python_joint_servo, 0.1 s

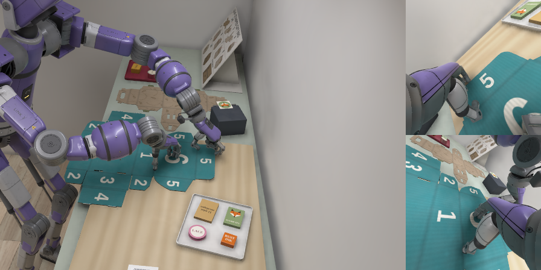R joints 83 14 -60 71 75 -66 -37, 554 53 35, 1 1 -100, 19 98 1, 80, tips 13 2 125, 21 95 125, 3 99 126, -12 95 122. L joints 102 30 -94 65 58 -55 54, 671 177 26, -8 -1 -100, -99 -12 8, 33, tips 16 -17 107, 15 -86 109, 6 -43 74, -10 -40 66. Torso joints 444. Base. Camera 1029 -1081 1038, -23 78 -58, 93 36 10
right.servo_j([1.442, 0.248, -1.045, 1.236, 1.307, -1.149, -0.638])
right.gripper.move(0.080)
right.move_thumb(0.013, 0.002, 0.125)
right.move_index(0.021, 0.095, 0.125)
right.move_middle(0.003, 0.099, 0.126)
right.move_ring(-0.012, 0.095, 0.122)
left.servo_j([1.786, 0.517, -1.633, 1.127, 1.013, -0.963, 0.943])
left.gripper.move(0.033)
left.move_thumb(0.016, -0.017, 0.107)
left.move_index(0.015, -0.086, 0.109)
left.move_middle(0.006, -0.043, 0.074)
left.move_ring(-0.010, -0.040, 0.066)
torso.move(0.444)
base.move(0.000, 0.000, 0.000)

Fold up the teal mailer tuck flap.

right.servo_j([1.429, 0.239, -1.054, 1.202, 1.301, -1.138, -0.658])
right.gripper.move(0.064)
right.move_thumb(0.014, 0.010, 0.126)
right.move_index(0.021, 0.089, 0.126)
right.move_middle(0.004, 0.098, 0.126)
left.servo_j([1.817, 0.534, -1.646, 1.170, 1.032, -0.988, 0.955])
left.gripper.move(0.018)
left.move_index(0.017, -0.071, 0.106)
left.move_middle(0.006, -0.043, 0.075)
torso.move(0.443)
